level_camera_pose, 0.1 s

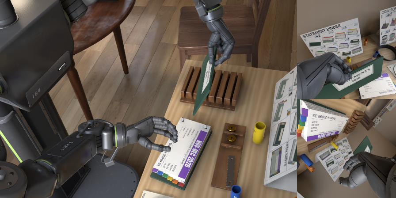R -31 719 517, 87 10 -49, 47 16 87, 25, tips 13 20 104, 18 57 105, 3 58 105, -10 59 102, -23 61 92. L 106 630 718, -39 86 -32, -92 -34 20, 0, tips 13 -33 103, 19 -44 105, 4 -45 105, -8 -36 47, -18 -35 43. Base. Camera 915, -9 72 68, 99 12 0
R492680379587510451547516587025t500500500i500500500m500500500r500500500l500500500 L527658430461586468408466520000t500500500i500500500m500500500r500500500l500500500 B500500500

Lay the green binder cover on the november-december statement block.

R490679379592486462540536584026i500501500r500499500 L522657423456584467410460517000t506470483i497517491m499514491
